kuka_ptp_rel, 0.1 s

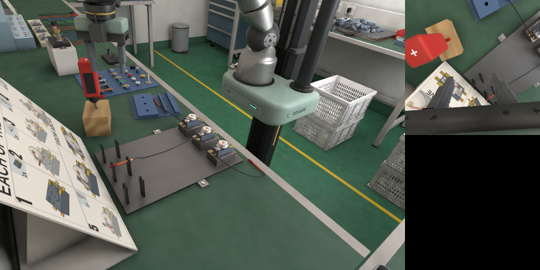R joints 16 30 21 88 -11 64 -46, 592 -10 233, 0 1 -100, -80 60 0, 62. Torso joints 464. Base. Camera 772 632 503, -50 -63 -60, -82 57 8

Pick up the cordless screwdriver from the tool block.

PTP_REL {A1 1.85, A2 1.02, A3 0.36, A4 -3.02, A5 -0.54, A6 2.11, A7 -5.76}
